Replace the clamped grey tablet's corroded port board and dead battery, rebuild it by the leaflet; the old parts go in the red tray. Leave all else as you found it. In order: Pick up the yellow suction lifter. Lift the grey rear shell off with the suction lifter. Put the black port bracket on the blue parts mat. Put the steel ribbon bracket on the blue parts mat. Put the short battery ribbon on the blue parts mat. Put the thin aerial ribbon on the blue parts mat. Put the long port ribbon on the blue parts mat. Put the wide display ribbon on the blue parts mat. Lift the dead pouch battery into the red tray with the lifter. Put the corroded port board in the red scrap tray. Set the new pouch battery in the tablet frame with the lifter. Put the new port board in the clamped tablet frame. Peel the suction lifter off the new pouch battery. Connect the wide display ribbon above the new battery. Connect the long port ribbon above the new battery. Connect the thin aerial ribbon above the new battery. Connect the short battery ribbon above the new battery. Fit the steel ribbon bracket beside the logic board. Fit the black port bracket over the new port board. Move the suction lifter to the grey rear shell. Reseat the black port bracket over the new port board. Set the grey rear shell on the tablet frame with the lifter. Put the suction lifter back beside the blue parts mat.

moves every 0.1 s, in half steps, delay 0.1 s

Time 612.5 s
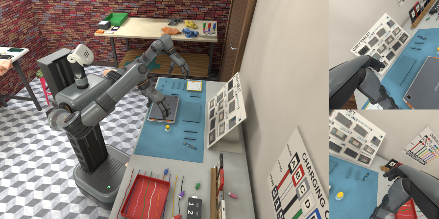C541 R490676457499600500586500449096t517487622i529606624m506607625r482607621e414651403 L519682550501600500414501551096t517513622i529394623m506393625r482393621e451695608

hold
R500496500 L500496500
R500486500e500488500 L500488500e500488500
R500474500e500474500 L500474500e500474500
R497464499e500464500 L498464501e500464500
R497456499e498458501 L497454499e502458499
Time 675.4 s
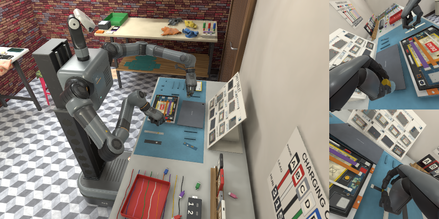C541 R486731481502600500595499470000t517536608i525556609m506545563r487542557e439687400 L538717548497600497480502598014t516471624i525440625m506441625r486457556e456664608

R500532500
R499518503
hold
hold
hold
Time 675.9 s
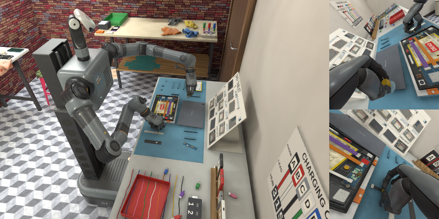C541 R486737481502600500595499470000t517536608i525556609m506545563r487542557e438688401 L538717548497600497480502598014t516471624i525440625m506441625r486457556e456664608

Rt501505498i500496498
Rt501500500i500499500
Rt500499500i500501500
Rt500498500i500502500
Rt499497500i500503500
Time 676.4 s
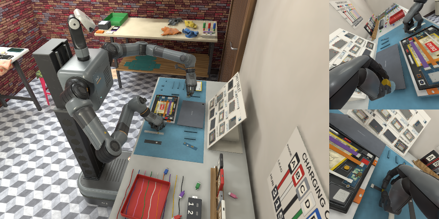C541 R486737481502600500595499470000t517535608i525556609m506545563r487542557e438688401 L538717548497600497480502598014t516471624i525440625m506441625r486457556e456664608

Rt500498500i500503500m500499504r500499504
Rm500498507r500499505
Rm500499508r500499505
R500486500m500500507r500499506
R500458500m500501505
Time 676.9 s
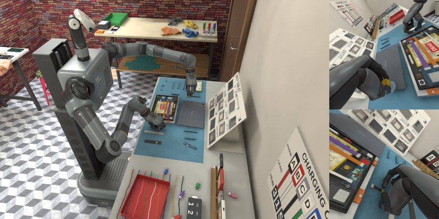C541 R486737481501600500595499470002t517533608i525559609m506543570r487541562e438688401 L538717548497600497480502598014t516471624i525440625m506441625r486457556e456664608

R500446514r500500504
R503452544m500500502e536500541
R504466572r500500501e549508566
R505486588e546516584
R505498595e542516592
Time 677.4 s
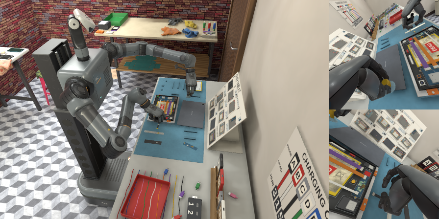C541 R487726493502600500595498470002t517533608i525559609m506544575r487540567e447689414 L538717548497600497480502598014t516471624i525440625m506441625r486457556e456664608

R505500598501500502500e535512597
R504500596e530506596
R505498595e526496593
R506498597500500500500e536472591
R505500598e546446587
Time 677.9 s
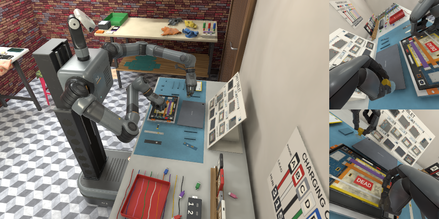C541 R488726520500600500595500470002t517533608i525559609m506544575r487540567e457688440 L538717548497600497480502598014t516471624i525440625m506441625r486457556e456664608

R505500595e542434585
R506498592503500501500e530434586
R503502577e515450574
R501514552e505468552
R502516528e503480529
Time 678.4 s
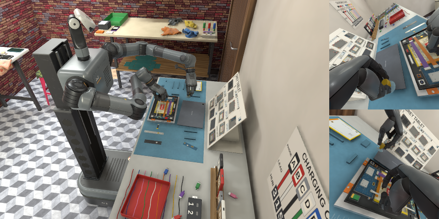C541 R489727543500600500595500469002t517533608i525559609m506544575r487540567e463673461 L538717548497600497480502598014t516471624i525440625m506441625r486457556e456664608

R502508511
hold
hold
hold
R497506499t500502499i500498499e503494501
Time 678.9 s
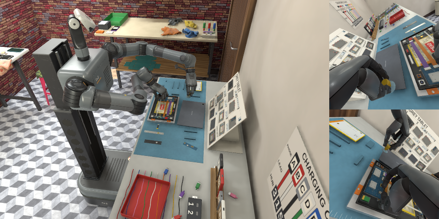C541 R490728546500600500595500470002t517533608i525559609m506544575r487540567e463672462 L538717548497600497480502598014t516471624i525440625m506441625r486457556e456664608

R497512499t501505498i500496498m500500498r500500498e504490502
R499514498498500501500t500502499i500498499m500501500r500500499e504490502
R500512500t501504498i500496498m500500498r500500498e503488505
R500508500t499499501i500501501m500500501r500500501e504486502
Re506484501
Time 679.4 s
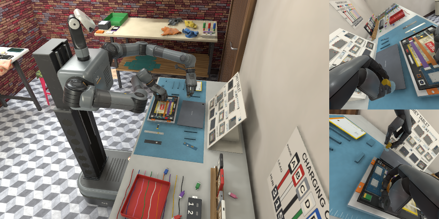C541 R489731546499600500595500470000t518537606i525555607m506544574r487540565e464669463 L538717548497600497480502598014t516471624i525440625m506441625r486457556e456664608

hold
R500500500t500499501
R500500500
hold
Rt501502500i500498500 Lt506466485m500514493
Rt500505500i499496500
R500502500e504488502
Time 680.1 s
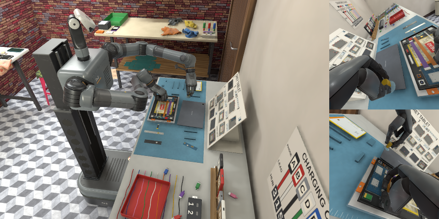C541 R489732546499600500595500470000t517536607i525556609m506544575r487540566e465668463 L538717548497600497480502598014t517471624i525440625m506441625r486457556e456664608

Rt500504500i500495500e504486502
Rt500499500i500501500
Rt501502498i500498499m500500499r500500499
R500502500t501505497i500496497m500500497r500500497
Rt501508496i499493496
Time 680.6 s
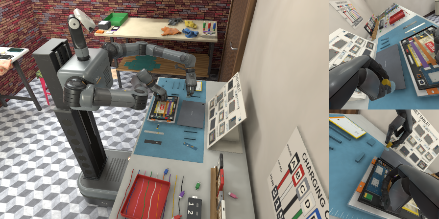C541 R489732546499600499595500470000t517539607i524552608m506544574r487540565e465666464 L538717548497600497480502598014t517471624i525440625m506441625r486457556e456664608

Rm500500497r500500497
Ri500495498m500500497r500500497
R502496499m500500497e503492501
R502494499m500500497r500500497e506484501
R502490499t502507497m500500497r500500497e507478503
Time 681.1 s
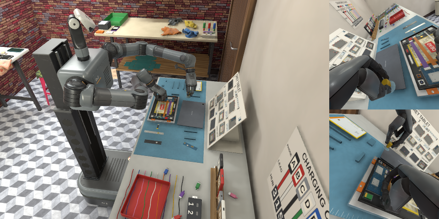C541 R490731546500600499595500470000t516541606i524551608m506544569r487540561e466665464 L538717548497600497480502598014t517471624i525440625m506441625r486457556e456664608

R501486497m500500497e507478496
R503474479i500495497m500500497r500501498e511482476
R508470454m500500497r500501498e516480451
R516480427e517482424
R521492405m500501498r500501499e514484409
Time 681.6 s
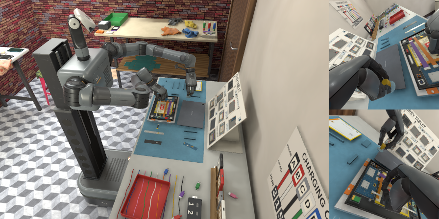C541 R492726536500600500595500470000t517542606i524551608m506544564r487541557e469659454 L538717548497600497480502598014t517471624i525440625m506441625r486457556e456664608

R523500394t502504498i500496498m500501498r500501498
R521500395t501500500i500501500m500501499r500501499
R520500393m500500502r500500501
R523500396m500499504r500500503
R523502394i500499500m500499504r500499504
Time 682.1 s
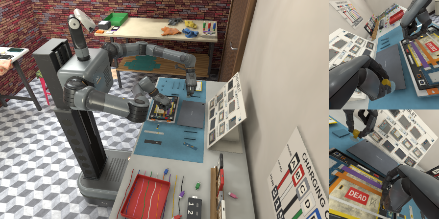C541 R498726507500600500595500470000t517541607i524552608m506545565r487542557e468656426 L538717548497600497480502598014t517471624i525440625m506441625r486457556e456664608

R523504396m500499503
R518516411m500500502
R514530431r500500501
R507544464m500500501
R503548491e498520504
